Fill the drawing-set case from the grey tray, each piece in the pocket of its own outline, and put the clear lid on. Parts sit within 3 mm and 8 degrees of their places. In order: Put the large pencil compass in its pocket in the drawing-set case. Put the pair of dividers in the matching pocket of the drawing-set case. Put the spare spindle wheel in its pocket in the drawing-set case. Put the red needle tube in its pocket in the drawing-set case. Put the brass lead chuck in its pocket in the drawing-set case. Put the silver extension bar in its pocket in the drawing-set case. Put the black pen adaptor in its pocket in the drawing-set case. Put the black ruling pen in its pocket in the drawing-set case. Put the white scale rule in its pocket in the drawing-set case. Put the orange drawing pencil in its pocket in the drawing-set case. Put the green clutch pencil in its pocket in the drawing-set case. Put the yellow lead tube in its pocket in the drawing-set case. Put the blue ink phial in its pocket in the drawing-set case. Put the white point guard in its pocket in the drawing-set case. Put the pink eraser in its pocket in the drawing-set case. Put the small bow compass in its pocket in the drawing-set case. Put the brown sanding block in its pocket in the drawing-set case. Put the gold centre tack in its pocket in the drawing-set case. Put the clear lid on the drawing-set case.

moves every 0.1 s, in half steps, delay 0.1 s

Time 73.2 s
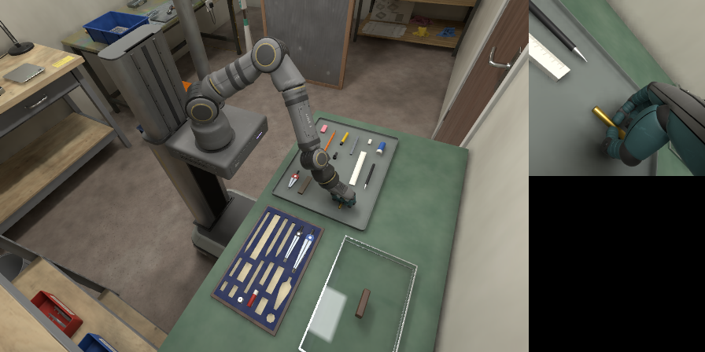C552 R543699370501600500585500447000t514528591i515546592m505536562e493596428

Rt501504498i501496498
Rt500504499m500500497
hold
Rm500500497
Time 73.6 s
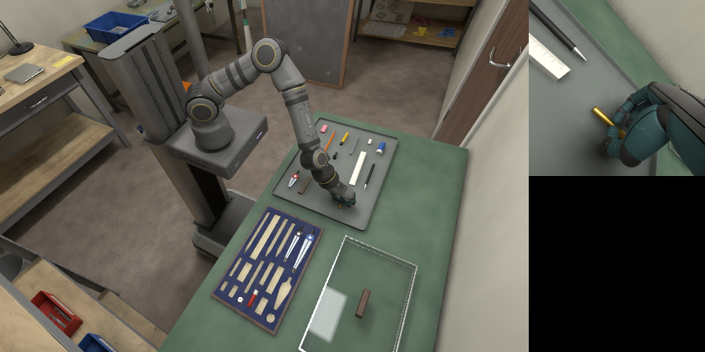C552 R543700370500600500585500447000t515529590i516545591m505536559e493596428

hold
hold
R499492497m500501498
R497484497499500502500
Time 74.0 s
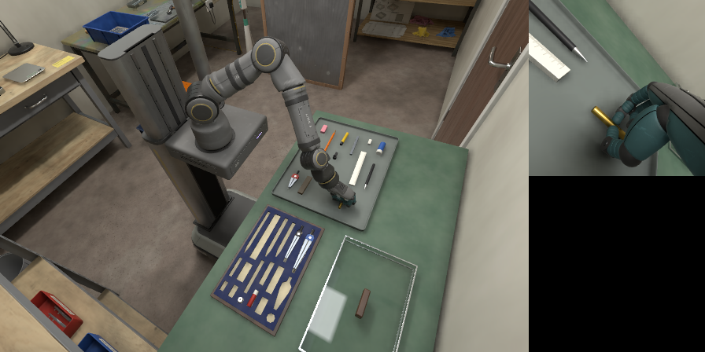C552 R543699370500600500585500447000t515529590i516545591m505537556e493596428

R488470492
R472460484e478468496
R442454466e474462491
R416456451e472462484
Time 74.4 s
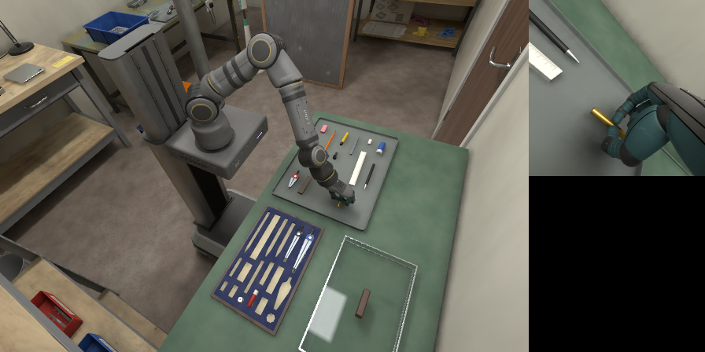C552 R541695368500600499585500447000t515529590i516545592m505537554e491592427

R393468436e475468470
R381482430e482482462
R377494428e489494454
R377498428e494502447
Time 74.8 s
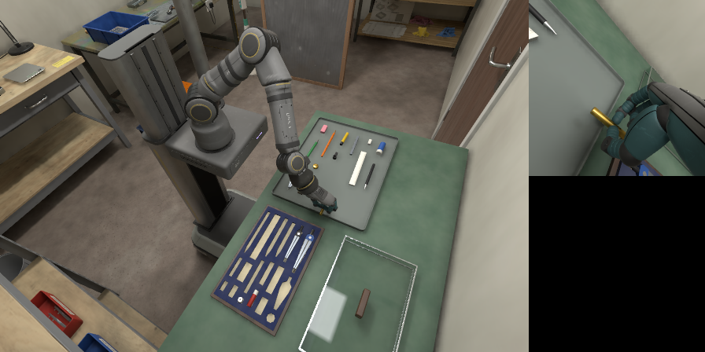C552 R523689358500600500585500447000t515529590i516545592m505537554e487587423

R377500428e494506440
R375500428e492512433
R375500428e488516428
R375500428e485520424
